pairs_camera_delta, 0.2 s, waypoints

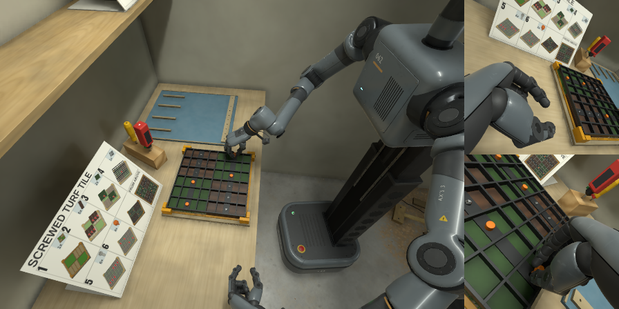R 13 -4 1033, -4 60 80, -99 9 -11, 4, tips 17 36 124, 24 56 124, 6 57 124, -14 43 56. L 38 331 657, 12 -44 89, 98 -7 -17, 11, tips 17 -27 123, 25 -65 125, 6 -44 75, -13 -40 67. Base. Camera 1726, 0 -63 -77

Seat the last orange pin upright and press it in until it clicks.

R: position x=-2 y=+4 z=+7 rotation rx=+2.5 ry=+0.3 rz=-0.2 grip=-4 thumb thumb_x=+2 thumb_y=+16 thumb_z=-5 index index_x=-1 index_y=-7 index_z=-3 middle middle_x=+0 middle_y=-8 middle_z=-4 ring ring_x=+0 ring_y=+0 ring_z=+0 | L: position x=-1 y=+0 z=+0 rotation rx=+0.5 ry=-0.1 rz=+0.2 thumb thumb_x=-1 thumb_y=+1 thumb_z=+0 index index_x=+0 index_y=+0 index_z=+0 middle middle_x=+0 middle_y=+0 middle_z=-1 ring ring_x=+0 ring_y=+0 ring_z=+0 | base forward=+0 left=+0 turn_left=-0.1
